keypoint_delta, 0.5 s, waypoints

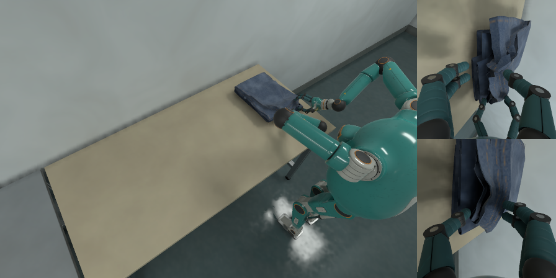R 596 1100 1015, -66 54 52, -41 -84 35, 56, tips 0 -37 145, 12 36 146, -12 36 146. L 507 1100 897, -38 58 72, -28 -81 51, 60, tips 0 39 145, 12 -38 147, -12 -37 146. Base. Camera 1195, 2 83 56, 100 -3 0

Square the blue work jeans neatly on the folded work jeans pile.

R497507502492484507507513495t500509500i500491500m500491500 L500500500501503497499496502t500500500i500500499m500500500 B500500500
